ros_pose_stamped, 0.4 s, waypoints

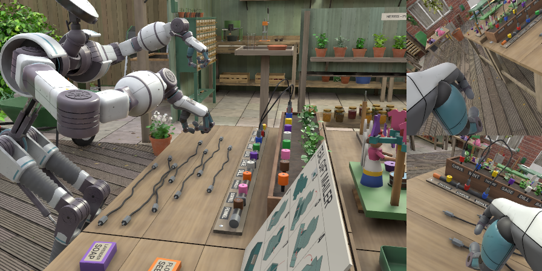R 673 -24 56, 0 20 -98, 100 2 0, 9, tips 24 37 133, 26 79 136, 9 55 93. L 529 618 235, -1 0 -100, -98 19 0, 9, tips 24 -37 133, 26 -80 135, 9 -54 93. Base. Camera 1034 -1515 499, -21 94 -28, 98 22 -1
right_pose: {position: {x: 0.6734, y: -0.0235, z: 0.0558}, orientation: {x: -0.695, y: -0.712, z: -0.070, w: 0.071}}
right_gripper: {position: 0.0093}
right_thumb: {thumb_x: 0.0242, thumb_y: 0.0373, thumb_z: 0.1333}
right_index: {index_x: 0.0259, index_y: 0.0795, index_z: 0.1356}
right_middle: {middle_x: 0.0086, middle_y: 0.0546, middle_z: 0.0928}
left_pose: {position: {x: 0.5293, y: 0.6185, z: 0.2345}, orientation: {x: 0.638, y: -0.770, z: -0.001, w: 0.002}}
left_gripper: {position: 0.0095}
left_thumb: {thumb_x: 0.0238, thumb_y: -0.0369, thumb_z: 0.1331}
left_index: {index_x: 0.0260, index_y: -0.0796, index_z: 0.1350}
left_middle: {middle_x: 0.0089, middle_y: -0.0539, middle_z: 0.0932}
base: {forward: 0.0000, left: 0.0000, turn_left: 0.000}

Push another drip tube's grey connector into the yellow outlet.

right_pose: {position: {x: 0.6752, y: -0.0129, z: 0.0458}, orientation: {x: -0.690, y: -0.718, z: -0.064, w: 0.063}}
right_gripper: {position: 0.0130}
right_thumb: {thumb_x: 0.0242, thumb_y: 0.0343, thumb_z: 0.1333}
right_index: {index_x: 0.0259, index_y: 0.0815, index_z: 0.1356}
right_middle: {middle_x: 0.0086, middle_y: 0.0546, middle_z: 0.0930}
left_pose: {position: {x: 0.5286, y: 0.6179, z: 0.2349}, orientation: {x: 0.638, y: -0.770, z: -0.003, w: 0.003}}
left_gripper: {position: 0.0100}
left_thumb: {thumb_x: 0.0238, thumb_y: -0.0360, thumb_z: 0.1336}
left_index: {index_x: 0.0257, index_y: -0.0804, index_z: 0.1351}
left_middle: {middle_x: 0.0089, middle_y: -0.0543, middle_z: 0.0925}
base: {forward: -0.0001, left: 0.0002, turn_left: 0.000}
